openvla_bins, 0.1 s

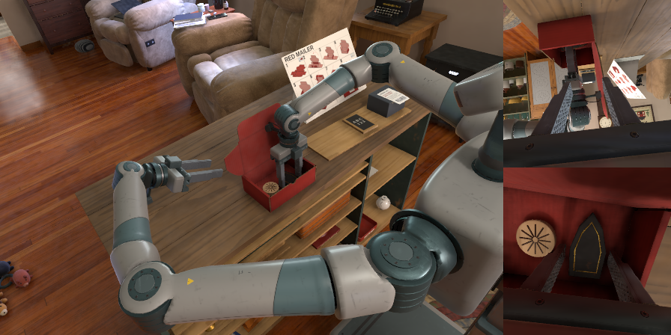R 140 40 1207, 10 74 66, 77 -48 41, 70. L -118 3 1007, 73 -10 67, -63 -47 62, 51. Base. Camera 863, -10 -74 -66

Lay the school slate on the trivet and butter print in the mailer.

127 121 122 128 128 128 140 128 128 128 128 128 128 101 128 128 128
